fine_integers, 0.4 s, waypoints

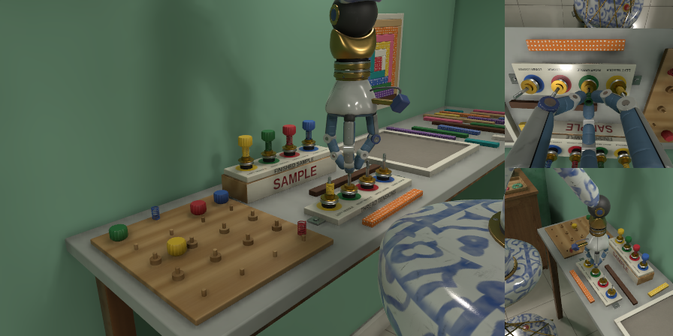R 433 -62 77, -1 -1 -100, 32 95 -1, 10, tips 0 -13 147, 12 6 147, -11 6 147. Base. Camera -80 468 314, 80 -51 -32, -54 -84 -4
43300,-6183,7670,-5160,-30938,114,979,0,-1320,14659,1165,596,14669,-1083,602,14651,0,0,0

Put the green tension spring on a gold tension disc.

43229,-6167,5733,-5161,-30947,121,0,0,-882,14449,765,396,14469,-783,302,14451,-3,-6,-1
